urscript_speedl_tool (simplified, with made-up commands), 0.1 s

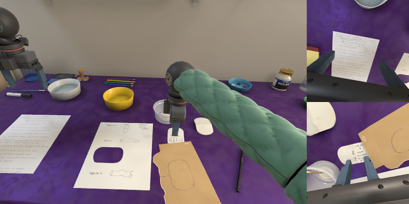R 81 433 459, 0 100 0, -10 0 -100, 30. L -452 310 556, 0 100 0, 100 0 -7, 110. Camera 479, 0 57 82, 100 -1 0

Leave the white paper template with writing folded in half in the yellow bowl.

right: speedl(in_tool([-0.004, -0.005, 0.108, 0.00, 0.00, 0.00]), a=5)
right: rq_move(185)
left: speedl(in_tool([0.000, 0.000, 0.000, 0.00, 0.00, 0.00]), a=5)
left: rq_move(0)
